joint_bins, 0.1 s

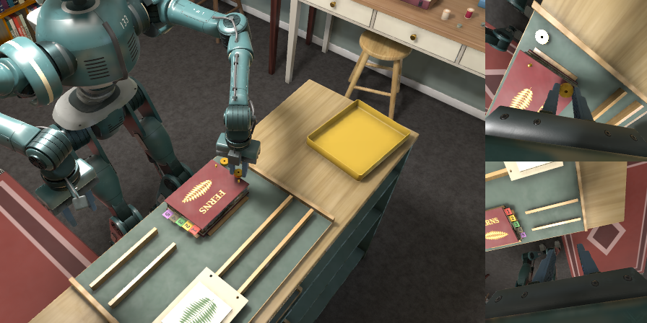R joints -32 131 30 89 -55 83 -162, 465 -378 268, 0 1 -100, 1 -100 -1, 42. L joints 94 9 -105 62 101 -80 165, 558 36 94, 0 0 -100, 92 39 0, 25. Torso joints 409. Base. Camera 1084 -568 1085, -42 49 -76, 76 64 0

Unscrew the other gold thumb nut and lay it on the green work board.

128 128 128 128 128 128 128 97 129 137 127 142 126 130 119 0 128 128 128 128
